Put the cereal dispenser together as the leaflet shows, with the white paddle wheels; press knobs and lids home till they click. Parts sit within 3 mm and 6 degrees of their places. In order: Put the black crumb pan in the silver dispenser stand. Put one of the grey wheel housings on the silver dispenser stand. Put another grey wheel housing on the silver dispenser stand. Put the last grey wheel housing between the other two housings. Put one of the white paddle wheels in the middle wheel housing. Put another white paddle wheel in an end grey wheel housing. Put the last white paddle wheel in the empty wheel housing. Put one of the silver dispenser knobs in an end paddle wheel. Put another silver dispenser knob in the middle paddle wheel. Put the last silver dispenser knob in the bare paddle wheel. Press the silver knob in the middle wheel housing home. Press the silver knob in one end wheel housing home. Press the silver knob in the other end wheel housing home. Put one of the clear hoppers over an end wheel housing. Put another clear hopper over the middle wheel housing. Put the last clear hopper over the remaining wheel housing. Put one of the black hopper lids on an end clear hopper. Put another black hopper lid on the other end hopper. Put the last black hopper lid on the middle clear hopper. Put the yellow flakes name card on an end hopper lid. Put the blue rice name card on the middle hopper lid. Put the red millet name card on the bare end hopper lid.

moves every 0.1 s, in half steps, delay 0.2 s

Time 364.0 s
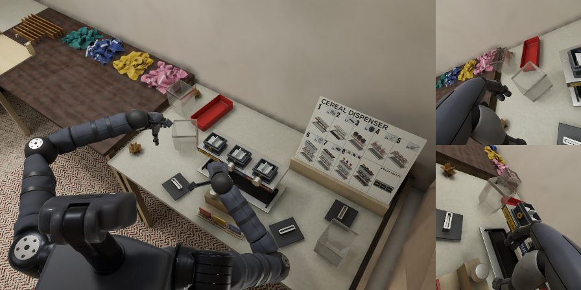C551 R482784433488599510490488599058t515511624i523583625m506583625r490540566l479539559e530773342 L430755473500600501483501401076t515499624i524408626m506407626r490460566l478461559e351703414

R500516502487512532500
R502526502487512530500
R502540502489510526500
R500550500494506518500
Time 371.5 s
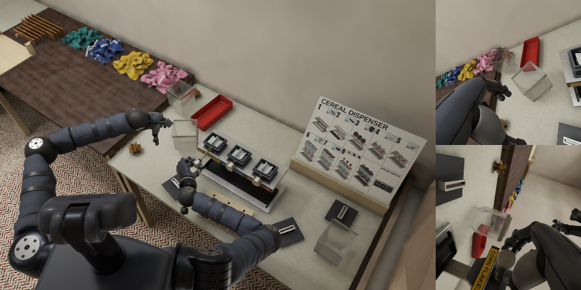C551 R464784454554539575419500558027t517525624i524567625m505567625r490543556l478542551e526765363 L430755473500600501483501401076t515499624i524408626m506407626r490460566l478461559e351703414

R504498508500502500500
R506498508
R506498508
R510500510
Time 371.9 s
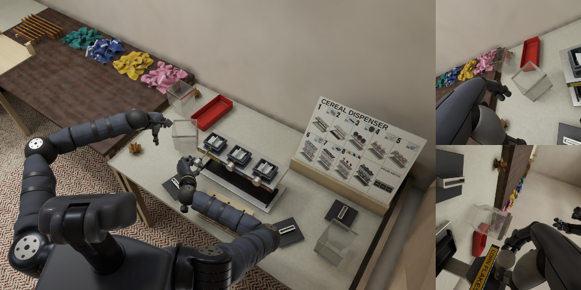C551 R464784455555539574419500559027t515525624i524567625m506568625r490543556l478542551e525764363 L430755473500600501483501401076t515499624i524408626m506407626r490460566l478461559e351703414

R512500512
R502502502500500500500
R502502500
R502502502
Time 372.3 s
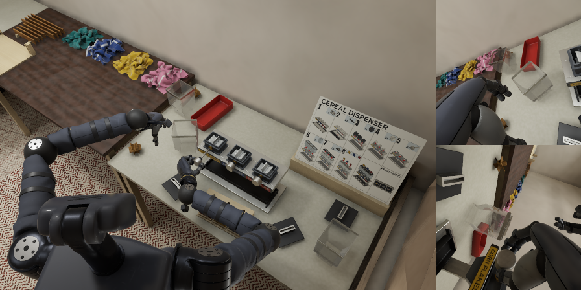C551 R464784455555539574419500559027t515525624i524567625m507568625r490543556l478542551e525764363 L429755472500600501483501401076t515499624i524408626m506407626r490460566l478461559e351703414

hold
hold
hold
R502500500
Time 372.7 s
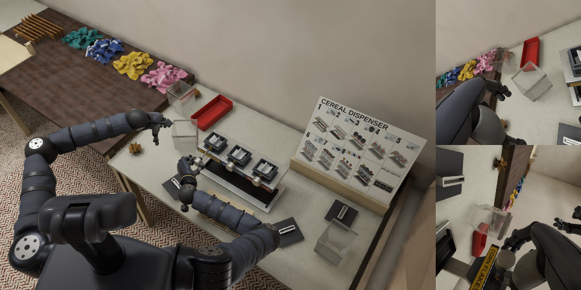C551 R464784455554539574419500559027t515525624i524567625m507568625r490543556l478542551e525764363 L429755472500600501483501401076t515499624i524408626m506407626r490460566l478461559e351703414

R498500496
R496500492
R494500492t504539483
hold
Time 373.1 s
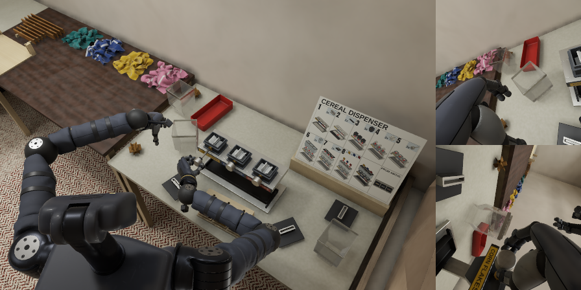C551 R464784455554539574419500559027t514525624i524567625m507568625r490543556l478542551e525765363 L430755473500600501483501401076t515499624i524408626m506407626r490460566l478461559e351703414

hold
hold
R500500500500502500500
hold
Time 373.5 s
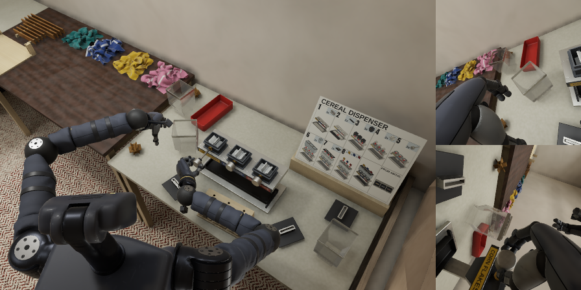C551 R464784454554539574419500559027t514525624i524567625m507568625r490543556l478542551e525765363 L430755473500600501483501401076t515499624i524408626m506407626r490460566l478461559e351703414

R500500500502502500500t506539483
R500500500502502498500
R500500500502502498500
R500500502502504498500
